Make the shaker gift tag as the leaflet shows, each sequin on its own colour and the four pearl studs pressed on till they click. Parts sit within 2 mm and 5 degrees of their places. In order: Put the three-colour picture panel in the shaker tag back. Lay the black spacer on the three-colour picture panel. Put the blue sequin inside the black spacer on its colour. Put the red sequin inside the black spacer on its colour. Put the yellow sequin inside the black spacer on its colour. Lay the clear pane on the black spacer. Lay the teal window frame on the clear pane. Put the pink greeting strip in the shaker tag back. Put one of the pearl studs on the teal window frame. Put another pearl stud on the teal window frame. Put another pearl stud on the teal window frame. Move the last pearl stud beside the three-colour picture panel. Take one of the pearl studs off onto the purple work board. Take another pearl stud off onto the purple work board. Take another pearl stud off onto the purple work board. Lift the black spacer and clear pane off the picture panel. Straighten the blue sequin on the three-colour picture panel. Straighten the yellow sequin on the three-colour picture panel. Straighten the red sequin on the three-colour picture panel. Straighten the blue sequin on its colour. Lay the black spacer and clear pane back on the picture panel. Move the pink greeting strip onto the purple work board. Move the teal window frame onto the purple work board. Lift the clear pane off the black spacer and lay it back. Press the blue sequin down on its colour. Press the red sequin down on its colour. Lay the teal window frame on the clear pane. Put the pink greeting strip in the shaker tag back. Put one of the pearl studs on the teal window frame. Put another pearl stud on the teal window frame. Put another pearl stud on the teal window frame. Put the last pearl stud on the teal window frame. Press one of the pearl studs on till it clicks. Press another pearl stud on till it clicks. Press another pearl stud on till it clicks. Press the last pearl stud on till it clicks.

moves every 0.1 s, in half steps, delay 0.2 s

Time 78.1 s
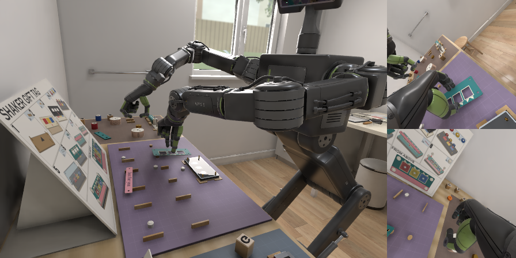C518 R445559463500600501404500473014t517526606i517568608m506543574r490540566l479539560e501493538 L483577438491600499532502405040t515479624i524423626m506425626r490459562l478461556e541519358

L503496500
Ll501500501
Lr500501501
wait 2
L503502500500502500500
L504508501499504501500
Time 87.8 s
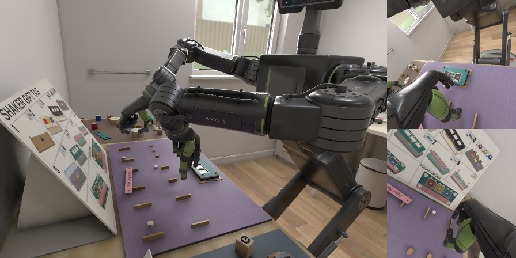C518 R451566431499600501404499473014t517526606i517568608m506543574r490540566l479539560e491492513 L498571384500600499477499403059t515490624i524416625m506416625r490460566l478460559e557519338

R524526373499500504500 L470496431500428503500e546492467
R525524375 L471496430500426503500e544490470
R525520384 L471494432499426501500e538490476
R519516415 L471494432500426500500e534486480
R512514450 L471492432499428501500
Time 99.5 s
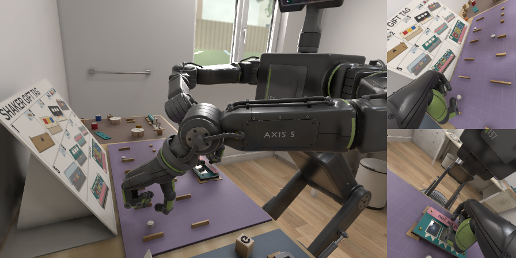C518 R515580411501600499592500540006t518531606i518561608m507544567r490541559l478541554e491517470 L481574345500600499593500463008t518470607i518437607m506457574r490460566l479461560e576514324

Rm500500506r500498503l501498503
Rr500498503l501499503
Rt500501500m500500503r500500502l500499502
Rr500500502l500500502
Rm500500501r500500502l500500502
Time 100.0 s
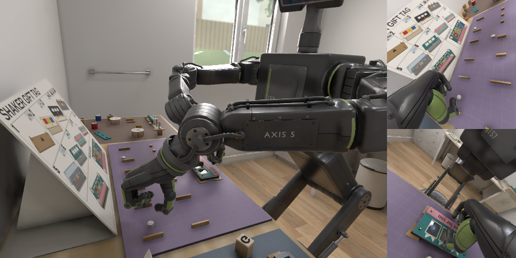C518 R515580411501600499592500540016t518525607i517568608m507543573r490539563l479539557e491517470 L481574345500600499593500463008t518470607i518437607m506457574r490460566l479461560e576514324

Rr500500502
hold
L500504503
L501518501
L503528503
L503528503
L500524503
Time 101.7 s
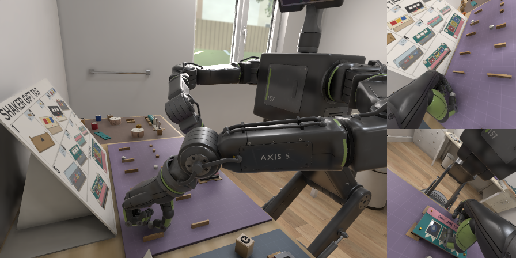C518 R515580411501600499592500540015t518526607i517568608m507543574r490540566l479539559e491517470 L481584345500600499593500463001t517466607i518442609m506457574r490460566l479461560e575519325

Lm500500497r500500497l501500497
R497492503500496500500t499501500i500499500 Lt501496499i501503499m500500497
R490480504500488500500t500503499i501497499m500500499r500501499l500500499 L501494504i501504499m500500497r500500497l501499497
R477472506500472500500t500501500i500499500m500500501r500501500l501500500 L501488504t501496499i501505498m500500497r500500497
R463472509500450500500t500503499i500497499m500500499 L501484501t501494497i501506497m500500497l500500498
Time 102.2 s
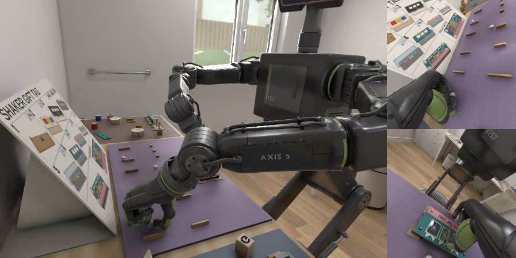C518 R514579411501600499591500542014t517526607i517568608m507543574r490540566l479539559e491517470 L481584345500600499593500463001t518466606i519442608m506457571r490460563l479461557e575519325

R452478512499434501500t500499500i499500500m500500501r500500501l500500501 L501480501i501506497m500500497r500500497l500500498
R448486510499428501500t500502499i500497499m500500499r500500499l500500499e514474463 L500474503m500500497l500500498
R446492512500428503500t500499500i500500501m500500501r500500501l500501500e515464467 L504468510m500500497r500499497l500499498
R444496512500426503500t500502499i500497499m500500499r500500499l500500499e517454469 L511466523500502500500m500500497l500499498
R444496512501426501500t500500501i500500501m500500501r500500501l500500501e514464477 L524470541500506500500
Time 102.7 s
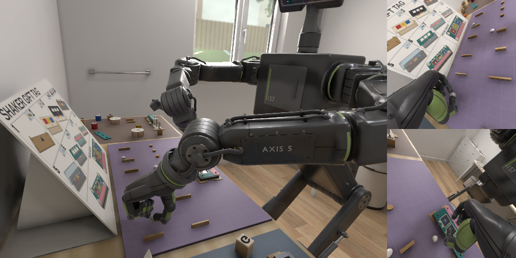C518 R503574412501600498558500582010t517529606i518565607m507543573r490540565l479539559e494512464 L481579345500600499593500463001t518466606i519443608m506457567r490460559l479460553e576517324

R444496512501426501500t500502500i500497499m500500499r500500499l500500499e507474490 L539478569500510500500m500499498r500499499l500499499e517480489
R445498513501426501500t500500501i500499500m500500501r500500501l500500501 L552488590500514500500e517480491
R445498513499426501500i500500501 L556494600500516500500
R446500512499426501500i500501501 L559498603499516499500m500499499r499499499l500499499
R445498510499426501500 L559496603500516500500
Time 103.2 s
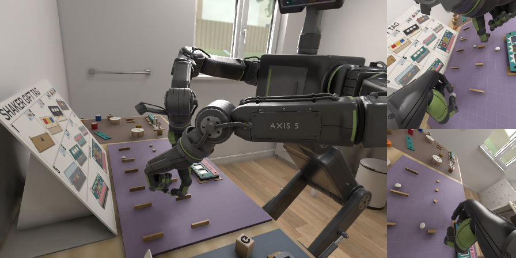C518 R487574415501600500493500600008t517530606i518563607m507543574r490540566l478539559e496503460 L490574361499600499589500455002t518466606i519443608m506456563r490459557l478459552e580513322

R446500512501426501500 L557500601501516499500
R446498512501426501500 L554504599501516499500
R446498512500426500500 L547506586501514499500
R444496512500426500500 L536508561500510500500
R446498512500426500500 L520510534
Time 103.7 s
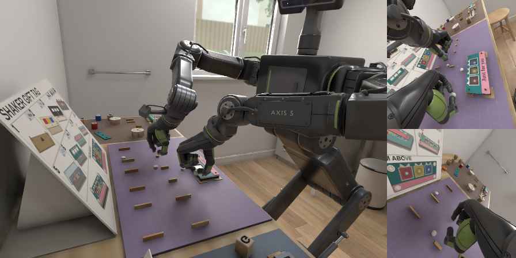C518 R472574418500600500431500573009t517529607i518564608m507543574r490540566l478539560e493498468 L505574387499600499582500443002t518466606i519443608m506455563r490458556l478458551e579513322

R446498512500426500500 L507510516
R446498512500426500500 L501508504
R444500512499426501500
R446500512499428501500 L501500501
R448502510500430500500
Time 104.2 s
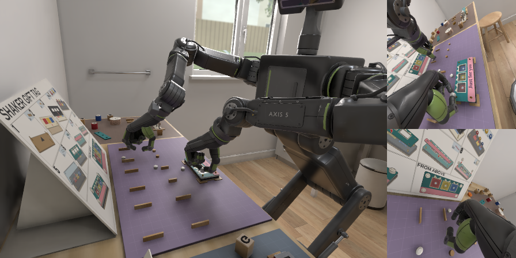C518 R457574420500600501401500512009t517529607i518564608m507543574r490540566l478539560e490494485 L508577393499600499580500440002t518466606i519443608m506455563r490458556l478458551e577515324

R453504510500440500500
R469508509500458500500
R483508506499476501500
R494508500499490501500
R500506500
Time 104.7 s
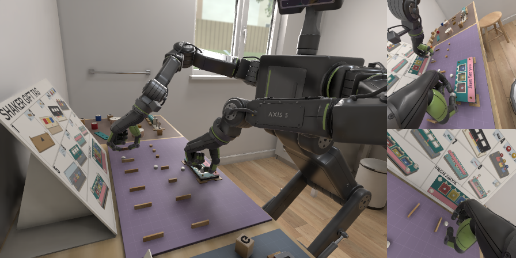C518 R445576422500600502408500461009t517529607i518564608m507543574r490540566l478539560e488497499 L508577394499600499580500440002t518466606i519443608m506455563r490458556l478458551e577515323

R503504500
hold
hold
R501498501
hold
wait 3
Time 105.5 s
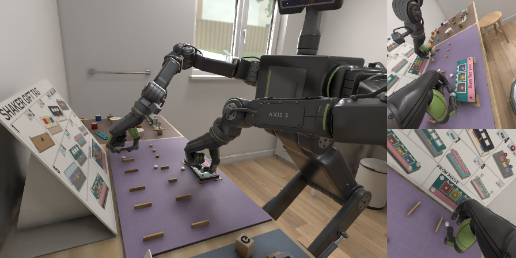C518 R445577422499600501409500459009t517529607i518564608m507543574r490540566l478539560e488498500 L508577393499600499580500440002t518466606i519443608m506455563r490458556l478458551e577515324

R503498500 L501500499
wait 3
L503500500
L506502500
L506504500
L503506500
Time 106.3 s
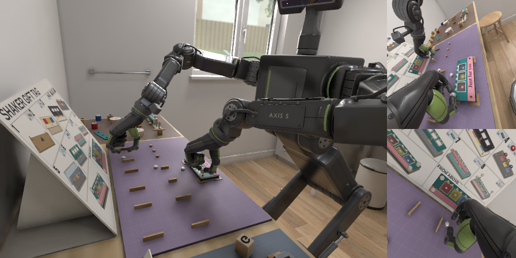C518 R445578422499600501409500459009t517529607i518564608m507543574r490540566l478539560e488498500 L508578393499600499580500440002t518466606i519443608m506455563r490458556l478458551e578515323

L501506501
L501504501
Le494492503
hold
hold
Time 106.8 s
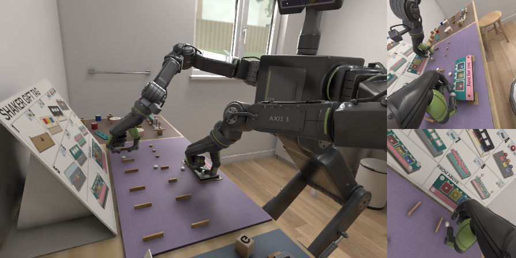C518 R445578422499600501409500459009t517529607i518564608m507543574r490540566l478539560e488498500 L509579393499600499580500440002t518466606i519443608m506455563r490458556l478458551e578516323

hold
R500506500
R499514499500500497500
R501520499
R503518500
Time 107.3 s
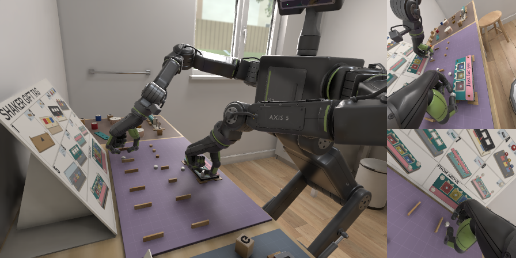C518 R445579422500600501409500459009t517529607i518564608m507543574r490540566l478539560e488499500 L509579393499600499580500440002t518466606i519443608m506455563r490458556l478458551e578515323

R501514501 L501500501
R501508501t500505500i500495500 Lt501495498i500505498r500499500
R501504501 L501500501t500498499i500502499
Ri500495500 Lt500501500i500499500r500501500
Rt500502500i501494500 Lt500504501i500496500r500501500
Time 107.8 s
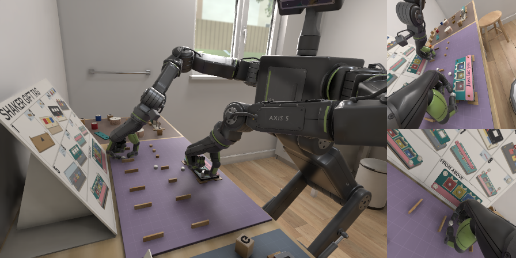C518 R445583422501600501409501459006t517532607i518562608m507543574r490540566l478539560e488501499 L509579393499600499580500440002t518466606i519443608m506455563r490457556l478458551e578515323

Lt500506501i500494500
Rt500498499i500498499 Lt500503500i500494500m500501502r500500502l500501501
Rt501502498i501498497m500500498r500500498l501500498 Li500497500m500501506r500500504l500501503
Rt501504497i501496497m500500497r500500497l501500497 Li499499500m500502507r500501503l500501504
Rt500503499i500499499m500500497 Lm500501507r500501506l501502506
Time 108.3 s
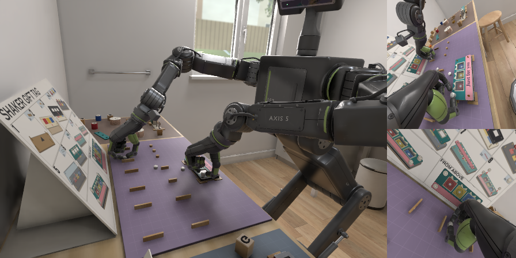C518 R444583422501600501409501459003t517532607i518557608m507543574r490540566l478539560e488501499 L509580393499600499580500440010t518471607i519437608m506455564r490458557l478458551e577515323

R501494501t500503499i500496499m500500497r500500497l500500497 L501494501m500500506
R501492501t500503499m500500497r500500497 L501490501r500501504l501500502
R501488501t501504498i501495498m500500497l500500498 L501486501r500500502l500500502
R503482500t501506498i501494498m500500497r500500497l500501498 L500484500500502500500r500500502
R503474500t500504498i500496498m500500497l501501498 L489484497500506500500
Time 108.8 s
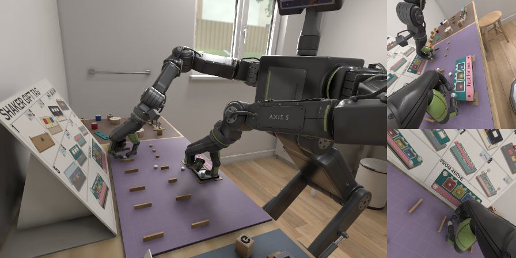C518 R445582422501600501409501459001t518534606i519556608m507543569r490540561l479539556e488501499 L509579393499600499580500440009t518470606i518436608m506456573r490460564l478460557e578515323

R503470500t500503499i500497499m500501498r499501498l500501498 L470484493500512500500m500500501
R514470500500492500500 L440478486499526499500l501501501
R533470501500482500500 L419468479500534500500
R562474500500466500500m500500501l500500501 L431470485501530501500
R591482499500450500500 L459480493501520501500
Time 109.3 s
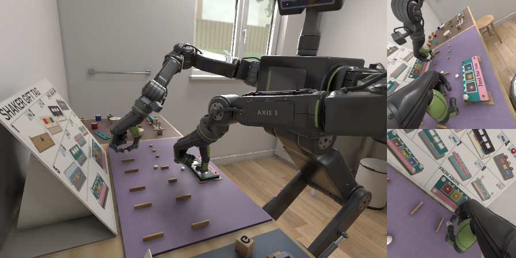C518 R447576422500600501411501455001t518534607i518556608m507544566r490541559l478540553e488498501 L499574390500600498571499430009t518470606i518436608m507457574r490460566l478461560e574512325

R607490499499440501500e509488542 L483490497500510500500
R613494499499438501500t501504498i501497498r500501500e509490534
R612498498500436500500t501505498i501496498m500500499l501500499e509486525
R612500498500436497500t501505497i501495497m500500498r500501499
R609502498500438500500t501506497m500500497r500501498l500501498
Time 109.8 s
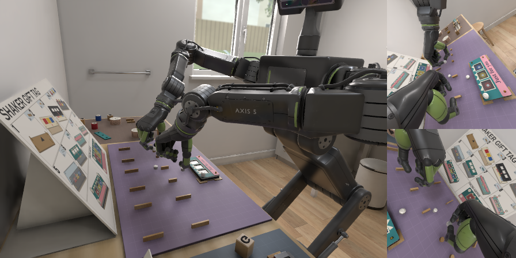C518 R472573421498600501442500419001t518534607i519556608m507544567r490541559l478541554e491494511 L491571389500600499562499421009t518470606i518436608m507457574r490460566l479461560e567513329

R602502496500444500500t501507497i501494497m500501498r500501498
R575506498500458500500m500501498r500501498
R548510500499474499500t500506497i501495497l500500499
R524512501500488497500t500505497
R507510501501496499500t500503498i500497498m500500501l501500500
